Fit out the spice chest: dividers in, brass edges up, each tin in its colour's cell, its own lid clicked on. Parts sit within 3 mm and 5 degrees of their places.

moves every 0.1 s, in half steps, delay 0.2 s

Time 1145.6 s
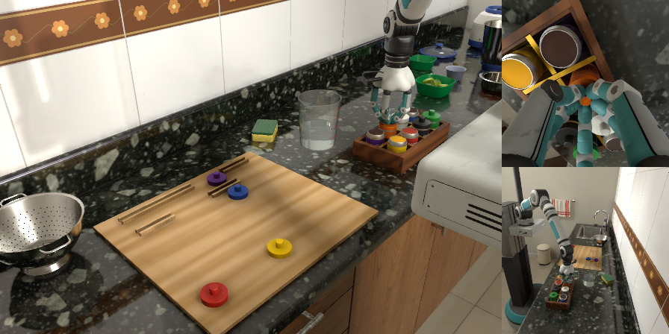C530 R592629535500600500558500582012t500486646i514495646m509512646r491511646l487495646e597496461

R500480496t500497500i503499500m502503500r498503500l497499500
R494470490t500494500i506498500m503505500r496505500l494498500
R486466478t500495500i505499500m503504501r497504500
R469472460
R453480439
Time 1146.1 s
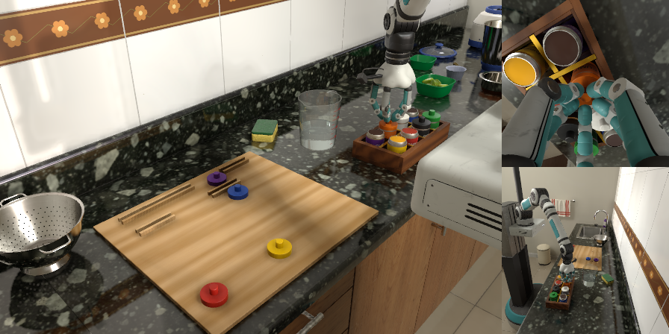C530 R591625534500600500558500581022t500481647i518494646m511515646r489515646l483494646e596492458

R438486420l499500500
R427488405
R423492398r500501500
R422496397
R421498398
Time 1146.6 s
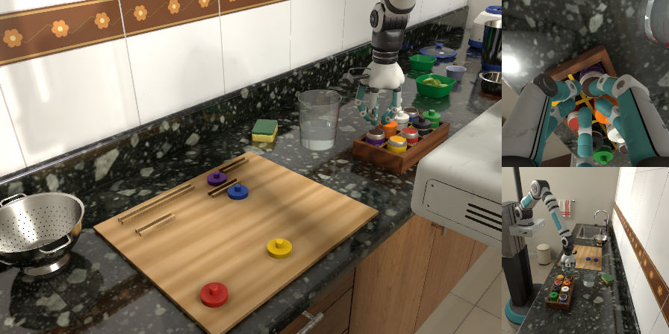C530 R577621517500600500558499582025t500479647i520494646m512517647r488516646l480493646e590482450

R421500398
R421502398
R422502397
R422504397
R421504398
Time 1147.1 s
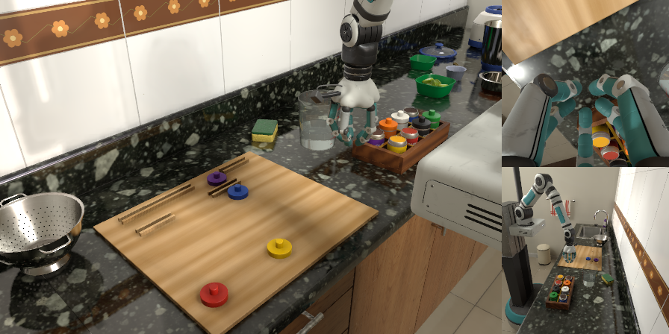C530 R555621489501600501558499581026t500479647i520494646m513517647r488517646l480493646e578473438

R421504398
R421506399
R421506399
R421506399
R423506398
